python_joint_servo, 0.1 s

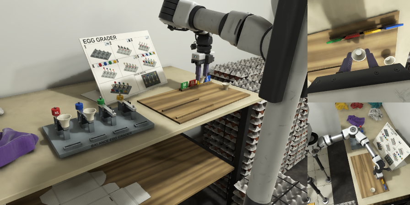R joints -25 100 106 85 78 74 -72, 795 -161 74, 0 -1 -100, 26 -97 1, 39. Torso joints 650. Base. Camera -153 518 423, 84 -38 -39, -41 -91 1
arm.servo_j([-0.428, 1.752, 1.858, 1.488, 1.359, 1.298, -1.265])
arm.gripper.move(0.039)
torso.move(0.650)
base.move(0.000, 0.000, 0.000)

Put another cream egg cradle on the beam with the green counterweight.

arm.servo_j([-0.579, 1.789, 1.841, 1.628, 1.352, 1.294, -1.240])
arm.gripper.move(0.032)
